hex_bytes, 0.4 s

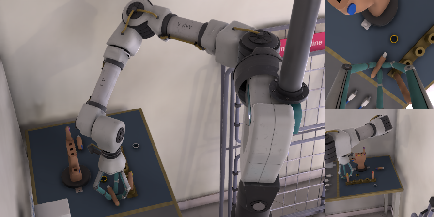R -153 1334 1032, -1 100 0, 90 1 43, 14, tips 0 -17 199, 10 6 198, -10 6 198. Base. Camera 1357, 0 68 73, 100 0 0

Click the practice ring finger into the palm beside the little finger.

7ED80182E8017FE78AFFF800800800800800800800800800800800800
